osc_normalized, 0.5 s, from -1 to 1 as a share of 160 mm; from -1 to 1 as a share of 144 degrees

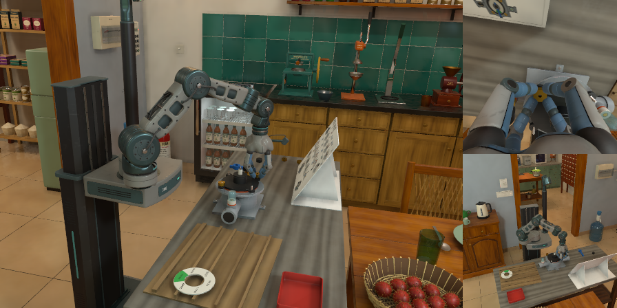R 464 198 120, 0 0 -100, -52 -85 0, 21, tips 0 -19 156, 20 0 156, 0 20 156, -20 0 156. Base. Camera 816 -1187 705, -30 89 -34, 94 33 3

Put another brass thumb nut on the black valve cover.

[0.005, -0.001, -0.002, 0.000, 0.000, 0.312, 0.60, 0.000, -0.080, 0.022, 0.119, 0.003, 0.036, -0.003, 0.117, 0.036, -0.113, 0.003, 0.036, 0.000, 0.000, 0.000]
